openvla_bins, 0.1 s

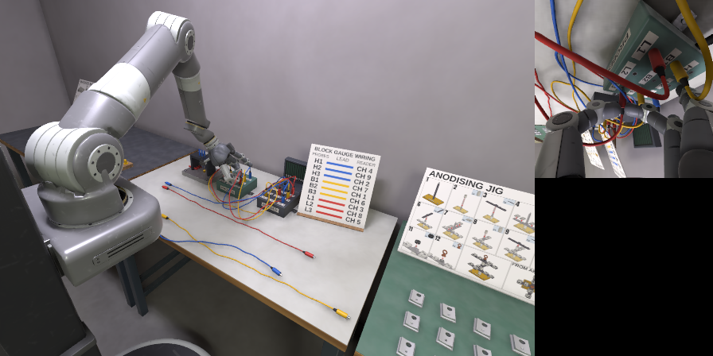R -120 -2 1183, 55 73 41, 13 -56 82, 5, tips 0 -17 159, 30 94 177, 0 11 161, -30 94 177. Camera 667, 4 -87 -49

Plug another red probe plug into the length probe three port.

128 128 129 128 128 128 1 128 130 126 128 128 128 128 126 126 128 128 128
